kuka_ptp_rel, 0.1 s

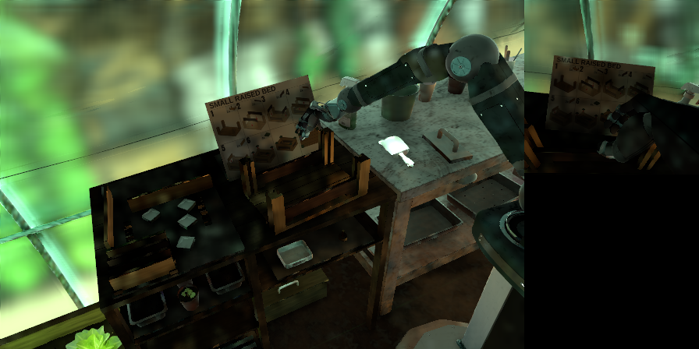R joints 63 36 93 4 49, 410 -600 199, 55 -8 -83, -16 -99 -1, 24, tips 15 27 125, 24 66 126, 6 66 125. Torso joints 679. Base. Camera 760 450 908, -15 -77 -62, -96 26 -10

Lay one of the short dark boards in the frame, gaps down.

PTP_REL {A1 -0.05, A2 0.05, A3 -0.06, A4 0.02, A5 0.01}
GRIP(23.9)
SET_base({forward 25.8, left 0.2, turn_left 0.98})
